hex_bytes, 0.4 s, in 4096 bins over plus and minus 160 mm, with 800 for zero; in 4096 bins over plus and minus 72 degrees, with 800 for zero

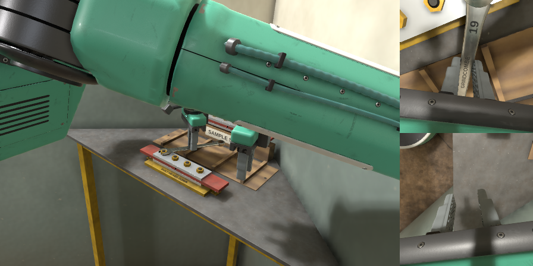R 121 393 601, 0 100 0, 44 0 90, 32. L -2 491 891, 0 100 1, -33 -1 94, 18. Base. Camera 1403, 2 45 89, 100 -4 0

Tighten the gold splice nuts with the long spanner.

800800800800800800B4B8027778007FA8088B8FF2800800800
